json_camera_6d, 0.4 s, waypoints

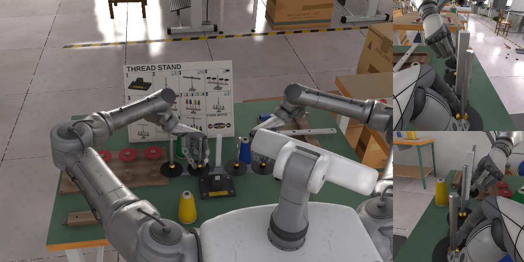R 217 95 1304, 0 99 15, -100 0 2, 2, tips 16 36 133, 18 61 133, 7 47 76, -11 44 67. L 8 107 1293, 18 98 6, -96 19 -22, 4, tips 16 -35 133, 17 -64 135, 7 -48 68, -11 -45 61. Base. Camera 1028, -1 -77 -64
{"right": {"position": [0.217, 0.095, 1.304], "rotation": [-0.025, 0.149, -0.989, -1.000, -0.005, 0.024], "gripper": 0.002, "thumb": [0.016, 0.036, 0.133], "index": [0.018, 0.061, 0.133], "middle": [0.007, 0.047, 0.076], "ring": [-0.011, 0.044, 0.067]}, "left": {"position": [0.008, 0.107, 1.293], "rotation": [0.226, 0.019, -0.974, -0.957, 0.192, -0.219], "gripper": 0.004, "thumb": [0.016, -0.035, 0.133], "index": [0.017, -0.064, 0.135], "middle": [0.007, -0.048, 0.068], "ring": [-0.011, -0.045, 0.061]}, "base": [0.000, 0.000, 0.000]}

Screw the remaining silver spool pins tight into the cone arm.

{"right": {"position": [0.217, 0.097, 1.305], "rotation": [-0.178, 0.134, -0.975, -0.978, -0.130, 0.161], "gripper": 0.000, "thumb": [0.016, 0.040, 0.132], "index": [0.017, 0.061, 0.134], "middle": [0.007, 0.047, 0.076], "ring": [-0.011, 0.044, 0.068]}, "left": {"position": [0.010, 0.108, 1.293], "rotation": [0.082, 0.035, -0.996, -0.995, 0.067, -0.079], "gripper": 0.000, "thumb": [0.019, -0.067, 0.119], "index": [0.023, -0.033, 0.119], "middle": [0.007, -0.048, 0.068], "ring": [-0.011, -0.046, 0.060]}, "base": [0.000, 0.000, 0.000]}
